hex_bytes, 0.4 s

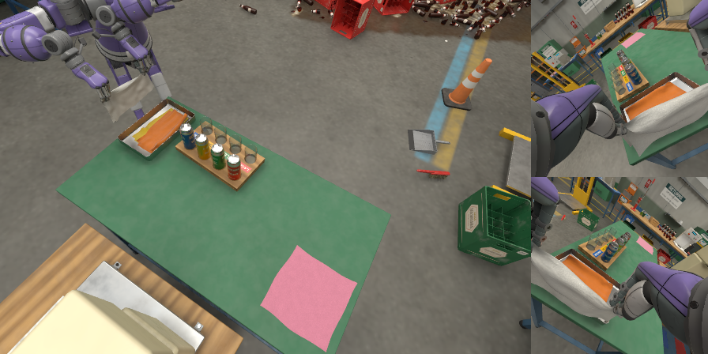R -576 817 860, 0 100 -1, 87 0 -50, 0, tips 12 38 124, 24 44 123, 3 49 126, -12 47 121. L -475 817 1020, 1 100 -1, -86 2 50, 0, tips 15 -40 125, 18 -53 126, 3 -47 125, -13 -46 122. Base. Camera 1035, 5 85 53, 100 -6 0

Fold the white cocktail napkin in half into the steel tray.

80B7949FB800800800FFF8008008008008008008008008008008008008048799F3800800800FFF800800800800800800800800800800800800800800800
